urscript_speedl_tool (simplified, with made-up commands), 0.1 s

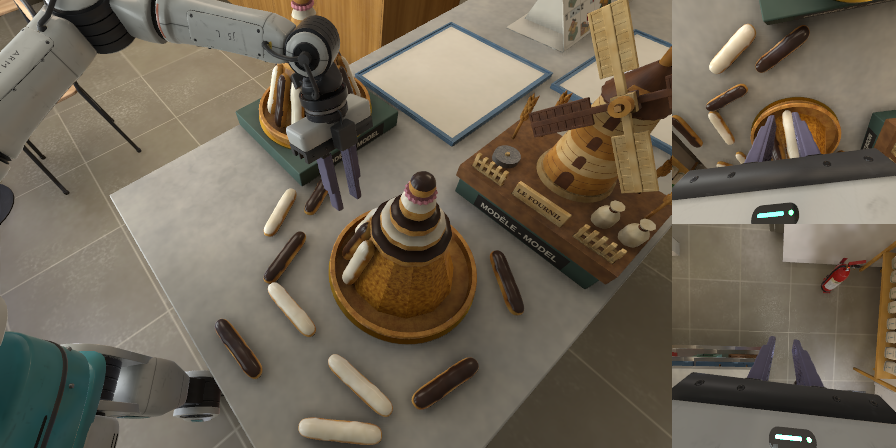R 8 293 -359, 14 97 -22, -84 0 -55, 32. L -6 503 376, 14 96 -22, 78 3 63, 31. Base. Camera 608, -4 84 53, 100 5 0

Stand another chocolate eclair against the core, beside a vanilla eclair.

right: speedl(in_tool([0.000, 0.000, 0.000, 0.00, 0.00, 0.00]), a=5)
right: rq_move(192)
left: speedl(in_tool([0.115, -0.025, 0.033, -0.10, 0.87, 1.00]), a=5)
left: rq_move(181)
set_base([0.000, 0.000, 0.00])
